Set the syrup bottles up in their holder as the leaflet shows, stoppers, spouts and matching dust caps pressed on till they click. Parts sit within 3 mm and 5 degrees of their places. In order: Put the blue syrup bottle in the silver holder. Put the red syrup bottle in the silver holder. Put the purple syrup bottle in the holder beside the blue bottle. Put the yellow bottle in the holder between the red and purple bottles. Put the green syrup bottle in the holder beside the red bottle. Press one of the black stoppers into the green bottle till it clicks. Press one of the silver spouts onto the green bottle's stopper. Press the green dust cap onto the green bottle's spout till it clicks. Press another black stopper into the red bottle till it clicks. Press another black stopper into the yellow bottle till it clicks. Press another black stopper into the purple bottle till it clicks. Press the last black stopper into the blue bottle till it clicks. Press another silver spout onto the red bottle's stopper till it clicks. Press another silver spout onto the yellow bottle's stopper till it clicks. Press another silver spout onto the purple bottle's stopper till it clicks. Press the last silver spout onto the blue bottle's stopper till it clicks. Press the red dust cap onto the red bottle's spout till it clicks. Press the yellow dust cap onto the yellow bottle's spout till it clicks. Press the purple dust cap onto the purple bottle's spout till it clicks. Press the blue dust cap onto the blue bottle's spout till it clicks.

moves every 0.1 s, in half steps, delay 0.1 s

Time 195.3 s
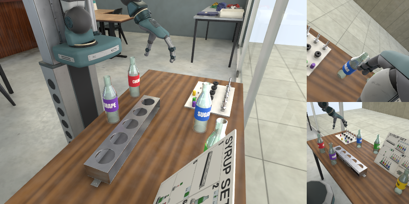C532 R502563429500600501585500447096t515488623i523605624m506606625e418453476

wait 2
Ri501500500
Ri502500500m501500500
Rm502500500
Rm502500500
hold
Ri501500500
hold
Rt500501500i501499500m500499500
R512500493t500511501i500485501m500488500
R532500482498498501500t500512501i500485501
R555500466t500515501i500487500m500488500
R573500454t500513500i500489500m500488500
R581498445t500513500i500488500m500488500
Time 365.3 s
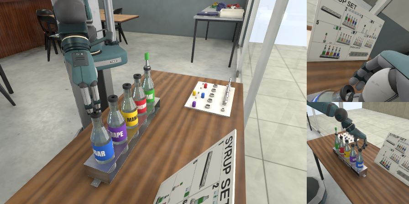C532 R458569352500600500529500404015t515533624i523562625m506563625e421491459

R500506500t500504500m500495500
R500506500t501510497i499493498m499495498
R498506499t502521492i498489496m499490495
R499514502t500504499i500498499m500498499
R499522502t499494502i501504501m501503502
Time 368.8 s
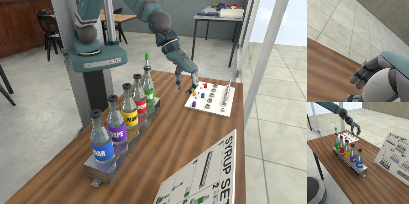C532 R527583401499600500574501432022t515528625i524565625m506565625e446492472

R590528567500482500500
R590528567498482499500
R588528566500484497500
R588528566501484498500
R588530566500484500500
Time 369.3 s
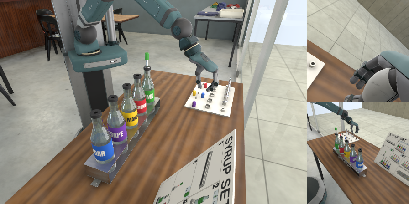C532 R550590418500600500583500445022t515528625i524565625m506565625e458499475

R587530567500484500500
R587530567500484497500
R586532566500486497500
R582534561498486499500
R566532549500488500500
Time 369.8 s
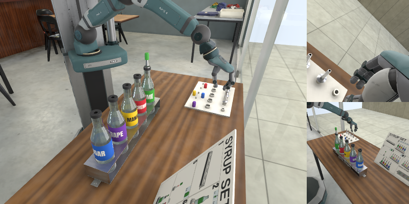C532 R572598434500600500590500457022t515528625i524565625m506565625e471512478

R545528536
R523518519500498497500
hold
hold
R500498500500500500500
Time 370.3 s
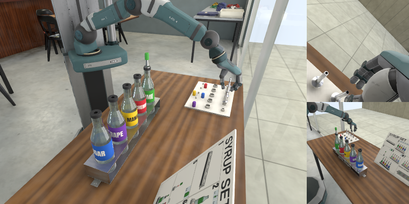C532 R582604442500600500593500462022t515528625i524565625m506565625e477521480

hold
hold
R500518500t500502500i500501501m500499500
R500538500i500499501
R500554500i500498500
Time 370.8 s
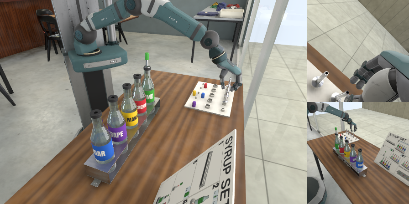C532 R582605442500600500593500462022t515528625i524565625m506565625e478521480

R500554500m500499500
R500544500
R500530500
R500516500
hold
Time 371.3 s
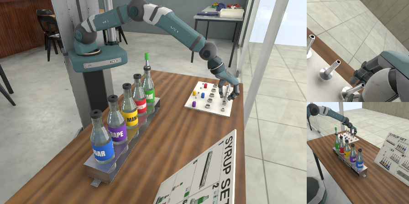C532 R583617442500600500593500462019t515530625i524563625m506564625e480528479

hold
hold
Rt500505500i500496500m500495500
hold
Rt500505500i500495500m500495500
Rt500505500i500495500m500494500
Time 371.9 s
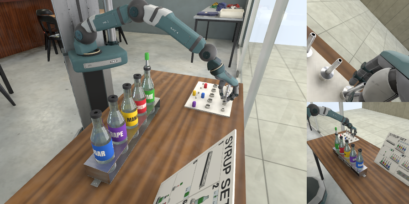C532 R583618442500600500593500462011t515534625i524560625m506560626e480528479

Rt500505500i500495500m500495500
Rt500505500i500495500m500494500
Rt500501500i500495500m500499500
Rt500504499i499499500m500498499
Rt501508497i499498499m500497498
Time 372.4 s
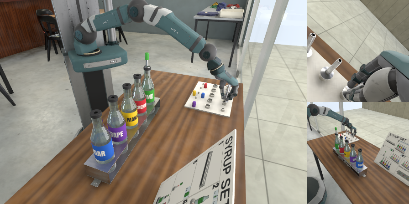C532 R583618442500600500593500462004t515536625i524554626m507555626e480528479

Rt501513496i499497498m499495497
R497486500t501510496i499496498
R494462498
R478438493500502500500t500508497
R452428484500506500500
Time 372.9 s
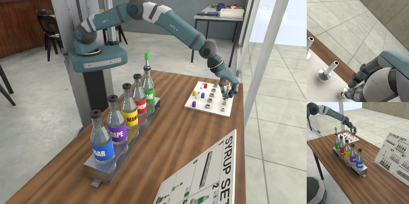C532 R582613442500600500593500462001t516539624i524555625m506555625e479526480

R428428476500508500500i499495498m500495498
R415434474500508500500t500509497
R409442472500510503500
R407444471500512503500
R407446468502512501500
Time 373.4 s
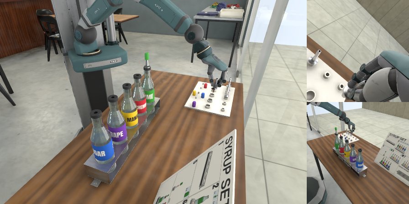C532 R562596436500600500590500455000t516539624i524554625m506554625e466504480

R405448467500512500500
R404450469500512503500
R404450469500512503500
R402450467500514503500
R402450467502516501500
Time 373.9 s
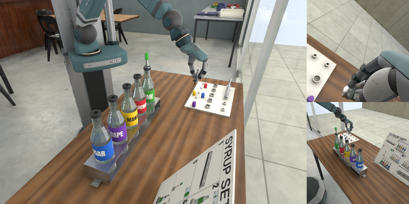C532 R538583429500600500584499446000t516539624i524554625m506554625e449489483

R402450467502516501500
R402450467500516503500
R402452467500516503500
R402452465499518502500
R399452465499518502500
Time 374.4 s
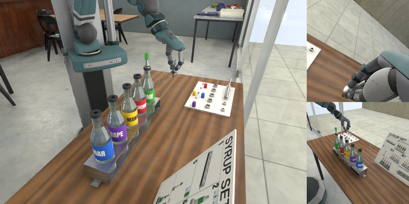C532 R514570421500600500575500434000t516539624i524554625m506554625e431479488

R399454465500518503500
R399458465502520501500
R399464465500522500500
R409478468500518500500t499509497
R429500475500514503500
